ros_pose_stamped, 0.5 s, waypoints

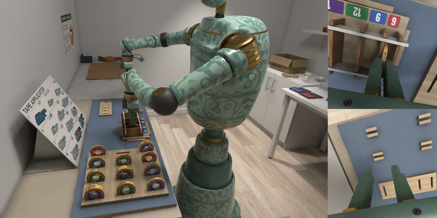R 430 -365 176, -1 -1 -100, -4 100 -1, 30. L 422 22 97, 0 0 -100, -6 100 0, 6. Base. Camera 448 947 602, -17 -89 -43, -99 17 4
right_pose: {position: {x: 0.4304, y: -0.3647, z: 0.1756}, orientation: {x: 0.019, y: -1.000, z: 0.004, w: 0.005}}
right_gripper: {position: 0.0300}
left_pose: {position: {x: 0.4221, y: 0.0219, z: 0.0972}, orientation: {x: -0.028, y: 1.000, z: 0.001, w: 0.000}}
left_gripper: {position: 0.0056}
base: {forward: 0.0000, left: 0.0000, turn_left: 0.000}

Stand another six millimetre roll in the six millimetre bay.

right_pose: {position: {x: 0.4304, y: -0.3646, z: 0.1756}, orientation: {x: 0.019, y: -1.000, z: 0.004, w: 0.005}}
left_pose: {position: {x: 0.4228, y: 0.0232, z: 0.0997}, orientation: {x: -0.024, y: 1.000, z: 0.001, w: 0.000}}
left_gripper: {position: 0.0206}
base: {forward: 0.0001, left: 0.0000, turn_left: 0.000}
